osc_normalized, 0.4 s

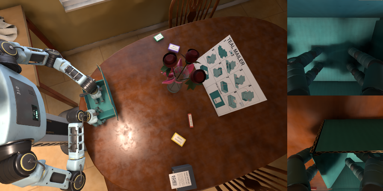R 314 -78 789, 36 0 -93, 0 100 0, 45, tips 18 -30 131, 19 31 131, -19 29 131, -19 -30 131. L 338 68 762, 0 0 -100, 1 100 0, 50, tips 19 33 131, 19 -34 131, -19 -33 131, -19 33 131. Base. Camera 511 -301 1825, 10 25 -96, 94 -34 1

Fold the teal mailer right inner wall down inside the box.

[-0.003, -0.032, -0.016, 0.042, -0.016, -0.001, 0.39, 0.000, 0.052, -0.002, 0.000, 0.007, -0.001, 0.000, -0.078, -0.001, 0.000, 0.075, 0.000, 0.000, 0.000, 0.000, 0.000, 0.000, 0.000, 0.09, 0.000, 0.000, 0.000, 0.000, 0.006, 0.001, 0.000, 0.000, 0.000, 0.000, 0.008, 0.001, 0.000, 0.000, 0.000]
